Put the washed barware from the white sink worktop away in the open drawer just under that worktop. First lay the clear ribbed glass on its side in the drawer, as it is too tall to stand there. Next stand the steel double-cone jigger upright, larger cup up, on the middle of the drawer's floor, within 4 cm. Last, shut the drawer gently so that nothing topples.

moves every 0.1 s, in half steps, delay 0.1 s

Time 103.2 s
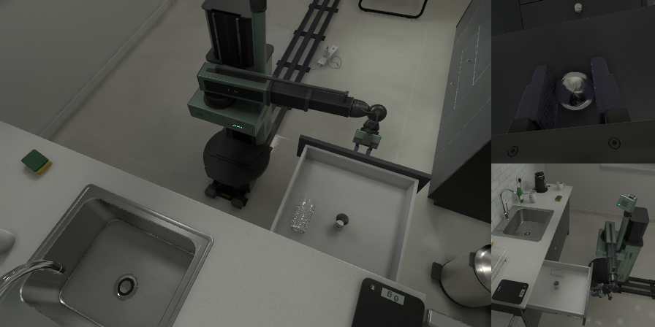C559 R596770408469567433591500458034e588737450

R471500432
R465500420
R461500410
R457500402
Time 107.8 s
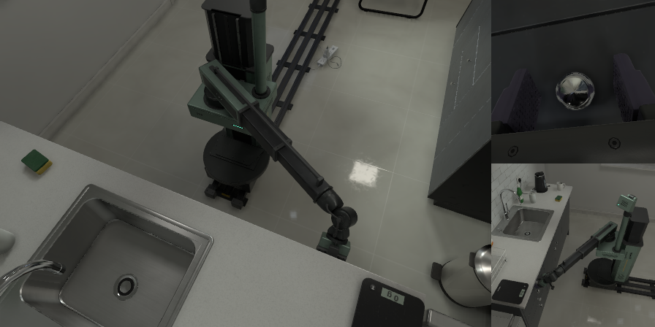C559 R548770302469567432591500459076e549737356

R526500558
R534500574
R536500578500502500500
R532500573
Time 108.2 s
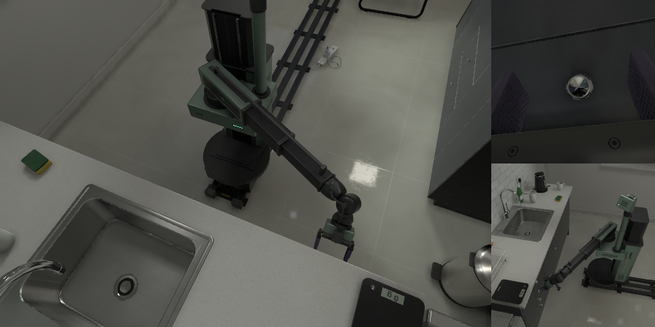C559 R554770316469567432591500459094e553737367

R526500555
R516500535
R508502516
R502500504
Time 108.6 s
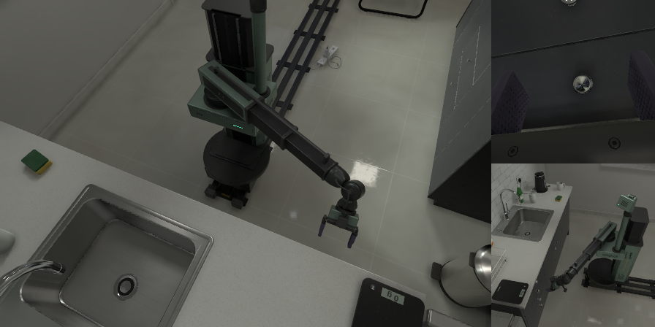C559 R559770327469567432591500458094e558737378

hold
hold
hold
hold
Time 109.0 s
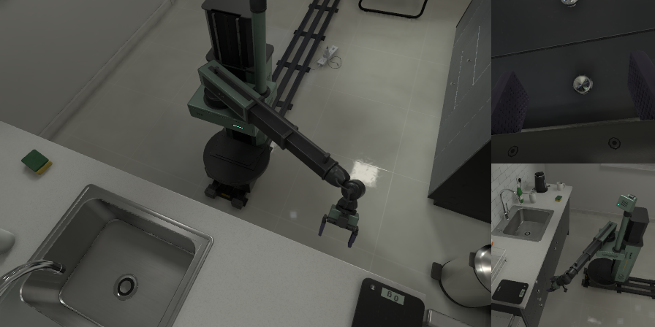C559 R559770327469567432591500458094e558737379

hold
hold
hold
hold
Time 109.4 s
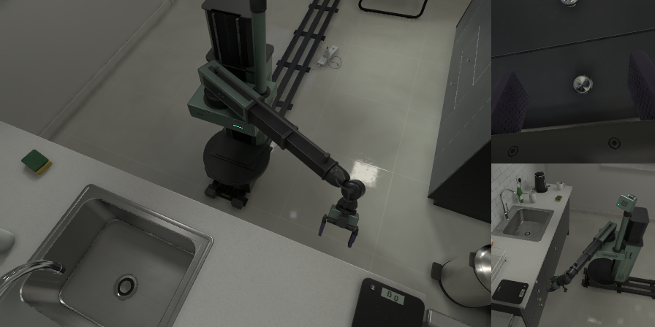C559 R559770327469567432591500458094e558737379

done
